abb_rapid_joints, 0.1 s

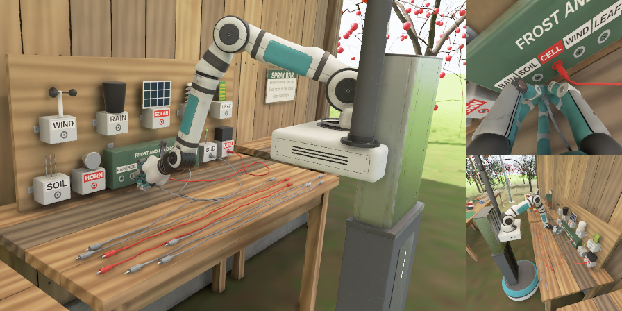R joints -24 63 102 34 -48 165, 713 180 56, 87 -6 -49, -49 -6 -87, 7, tips 0 -10 141, 10 -3 146, 8 8 143, -9 9 143, -11 -3 146. Torso joints 766. Base. Camera -370 1099 514, 58 -78 -25, -79 -60 6
MoveAbsJ [-24.3,62.7,102.3,34.0,-48.0,164.8], vmax, fine, tool0;
g_MoveTo 7.1;
Set_thumb [0.0,-10.4,140.9];
Set_index [10.0,-3.2,146.3];
Set_middle [8.2,8.5,143.2];
Set_ring [-8.7,8.9,143.2];
Set_little [-11.0,-2.9,146.3];
Set_torso [765.7];
Set_base [0.0,0.0,0.0];

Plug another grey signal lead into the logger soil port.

MoveAbsJ [-24.0,63.0,101.2,34.0,-47.5,164.4], vmax, fine, tool0;
g_MoveTo 18.0;
Set_thumb [0.0,7.7,127.3];
Set_index [-27.9,9.0,109.3];
Set_middle [-12.8,-18.1,114.4];
Set_ring [12.4,-17.7,115.1];
Set_little [27.3,8.1,108.9];
Set_base [0.2,0.0,0.0];
